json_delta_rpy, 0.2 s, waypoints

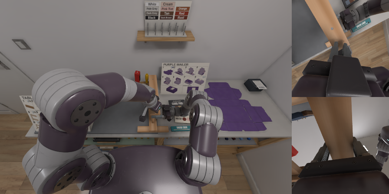R 417 -62 156, 1 100 1, -100 1 5, 70. L 345 -60 317, 24 -24 -94, -63 -78 3, 17. Base. Head -1 53. Camera 15 -2 870, 60 -1 -80, -2 -100 0

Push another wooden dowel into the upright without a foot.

{"right": {"position": {"x": 0.0, "y": -0.6, "z": -1.5}, "rotation": {"roll": 0.0, "pitch": -1.2, "yaw": -0.2}, "grip": 0.63}, "left": {"position": {"x": -1.5, "y": 0.7, "z": -12.2}, "rotation": {"roll": 0.1, "pitch": 0.3, "yaw": 0.0}}}
